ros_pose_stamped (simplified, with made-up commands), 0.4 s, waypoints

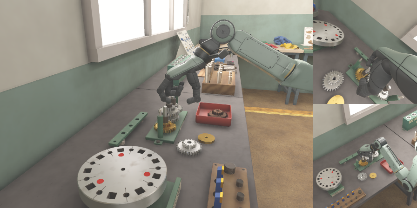R 581 93 122, 0 9 -100, 96 29 3, 31, tips 22 22 130, 22 90 131, 8 53 89, -13 48 79. Base. Camera 417 767 395, 32 -87 -37, -94 -34 -1
pose: {position: {x: 0.5810, y: 0.0931, z: 0.1222}, orientation: {x: -0.596, y: -0.802, z: -0.036, w: 0.025}}
gripper: {position: 0.0305}
thumb: {thumb_x: 0.0218, thumb_y: 0.0219, thumb_z: 0.1297}
index: {index_x: 0.0217, index_y: 0.0904, index_z: 0.1314}
middle: {middle_x: 0.0081, middle_y: 0.0527, middle_z: 0.0892}
ring: {ring_x: -0.0134, ring_y: 0.0483, ring_z: 0.0792}
base: {forward: 0.0000, left: 0.0000, turn_left: 0.000}

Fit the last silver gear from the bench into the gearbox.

pose: {position: {x: 0.5329, y: 0.1526, z: 0.0780}, orientation: {x: -0.603, y: -0.796, z: -0.037, w: 0.026}}
gripper: {position: 0.0306}
thumb: {thumb_x: 0.0223, thumb_y: 0.0216, thumb_z: 0.1299}
index: {index_x: 0.0216, index_y: 0.0902, index_z: 0.1317}
middle: {middle_x: 0.0081, middle_y: 0.0524, middle_z: 0.0889}
ring: {ring_x: -0.0134, ring_y: 0.0487, ring_z: 0.0801}
base: {forward: 0.0001, left: 0.0000, turn_left: 0.000}
